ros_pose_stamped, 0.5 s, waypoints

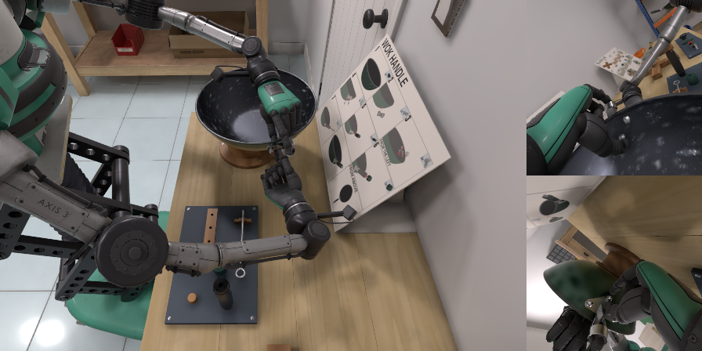R 516 -142 110, -3 83 55, -3 55 -83, 6, tips 15 32 124, 15 62 125, 6 43 74, -10 40 66, -21 39 60. L 517 -145 144, 4 -50 -87, -7 86 -50, 43, tips 15 -10 124, 14 -92 125, 6 -45 63, -10 -43 56, -22 -42 51. Base. Camera 341 -603 646, 17 60 -78, 96 -29 -1
right_pose: {position: {x: 0.5159, y: -0.1417, z: 0.1096}, orientation: {x: -0.473, y: -0.008, z: 0.019, w: 0.881}}
right_gripper: {position: 0.0059}
right_thumb: {thumb_x: 0.0149, thumb_y: 0.0316, thumb_z: 0.1244}
right_index: {index_x: 0.0154, index_y: 0.0618, index_z: 0.1250}
right_middle: {middle_x: 0.0063, middle_y: 0.0432, middle_z: 0.0744}
right_ring: {ring_x: -0.0102, ring_y: 0.0404, ring_z: 0.0661}
right_little: {little_x: -0.0212, little_y: 0.0395, little_z: 0.0596}
left_pose: {position: {x: 0.5166, y: -0.1454, z: 0.1443}, orientation: {x: -0.040, y: 0.965, z: -0.258, w: 0.011}}
left_gripper: {position: 0.0435}
left_thumb: {thumb_x: 0.0147, thumb_y: -0.0102, thumb_z: 0.1244}
left_index: {index_x: 0.0144, index_y: -0.0923, index_z: 0.1254}
left_middle: {middle_x: 0.0061, middle_y: -0.0450, middle_z: 0.0628}
left_ring: {ring_x: -0.0104, ring_y: -0.0426, ring_z: 0.0558}
left_little: {little_x: -0.0219, little_y: -0.0420, little_z: 0.0508}
base: {forward: 0.0000, left: 0.0000, turn_left: 0.000}

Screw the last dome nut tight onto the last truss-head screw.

right_pose: {position: {x: 0.5174, y: -0.1416, z: 0.1101}, orientation: {x: -0.475, y: -0.126, z: -0.050, w: 0.870}}
right_gripper: {position: 0.0000}
right_thumb: {thumb_x: 0.0158, thumb_y: 0.0424, thumb_z: 0.1218}
right_index: {index_x: 0.0169, index_y: 0.0530, index_z: 0.1224}
right_middle: {middle_x: 0.0063, middle_y: 0.0432, middle_z: 0.0714}
right_ring: {ring_x: -0.0102, ring_y: 0.0404, ring_z: 0.0631}
right_little: {little_x: -0.0212, little_y: 0.0395, little_z: 0.0566}
left_pose: {position: {x: 0.5154, y: -0.1455, z: 0.1430}, orientation: {x: -0.042, y: 0.965, z: -0.260, w: 0.012}}
left_gripper: {position: 0.0288}
left_thumb: {thumb_x: 0.0160, thumb_y: -0.0265, thumb_z: 0.1229}
left_index: {index_x: 0.0159, index_y: -0.0778, index_z: 0.1264}
left_middle: {middle_x: 0.0061, middle_y: -0.0443, middle_z: 0.0630}
left_ring: {ring_x: -0.0107, ring_y: -0.0429, ring_z: 0.0554}
left_little: {little_x: -0.0212, little_y: -0.0411, little_z: 0.0512}
